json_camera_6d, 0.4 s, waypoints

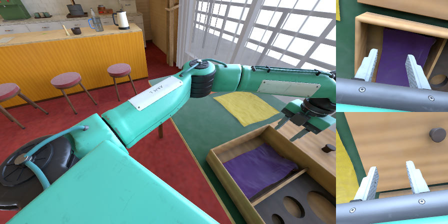R 648 17 523, 1 70 72, 41 65 -64, 47. L 456 79 470, 0 70 71, 40 65 -64, 48. Base. Camera 533, 0 -70 -72
{"right": {"position": [0.648, 0.017, 0.523], "rotation": [0.914, -0.296, 0.277, 0.405, 0.654, -0.638], "gripper": 0.047}, "left": {"position": [0.456, 0.079, 0.470], "rotation": [0.916, -0.287, 0.281, 0.402, 0.654, -0.641], "gripper": 0.048}, "base": [0.000, 0.000, 0.000]}

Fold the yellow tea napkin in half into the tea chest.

{"right": {"position": [0.659, 0.015, 0.531], "rotation": [0.914, -0.298, 0.274, 0.405, 0.655, -0.638], "gripper": 0.050}, "left": {"position": [0.467, 0.077, 0.477], "rotation": [0.916, -0.289, 0.278, 0.402, 0.655, -0.640], "gripper": 0.051}, "base": [0.000, 0.000, 0.000]}
